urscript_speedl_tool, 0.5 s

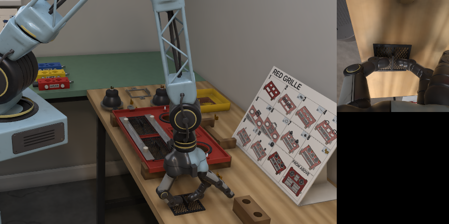R 95 753 1079, 8 100 2, 93 -8 36, 15, tips 0 -20 157, 30 125 157, 0 18 160, -30 124 157. Camera 728, 3 41 91, 100 -6 0

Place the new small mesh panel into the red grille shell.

speedl(in_tool([0.000, 0.001, 0.001, 0.00, 0.00, 0.00]), a=5)
rq_move(255)
set_thumb([0.000, 0.012, 0.000])
set_index([0.000, 0.000, 0.000])
set_middle([0.000, -0.016, 0.000])
set_ring([0.000, 0.000, 0.000])
